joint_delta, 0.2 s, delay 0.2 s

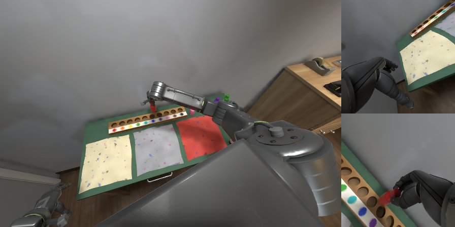R joints 39 33 -51 95 22 -71 49, 576 -158 943, 0 0 -100, 100 -3 0, 15, tips 13 25 104, 20 53 106, 5 52 104, -9 36 47, -18 35 43. L joints -47 44 13 142 21 -58 31, 300 302 937, 0 0 -100, -100 0 0, 81, tips 13 10 103, 18 -89 104, 3 -90 105, -11 -90 102, -24 -88 86. Torso joints 841. Base. Head -28 55. Camera 116 -33 1500, 51 -27 -82, -47 -88 0

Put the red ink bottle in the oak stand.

R560340442384454493507485t502513496i499492498m500495498r500500500l501499501 L499499499498499503499500 T501 B500500500 E500500
